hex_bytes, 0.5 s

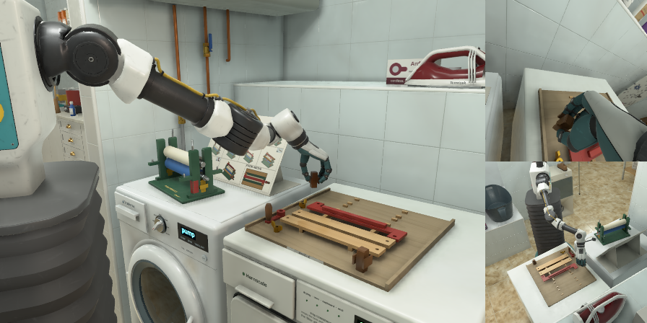R 228 360 1130, -1 100 9, 99 0 14, 24, tips 15 29 124, 20 68 125, 4 68 125, -13 64 122, -27 66 109. Base. Camera 1306, -1 26 97, 100 2 0

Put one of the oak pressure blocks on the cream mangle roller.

97B69D2CE8D07BF697E6C800800800800800800800800800800800800800800800800800800
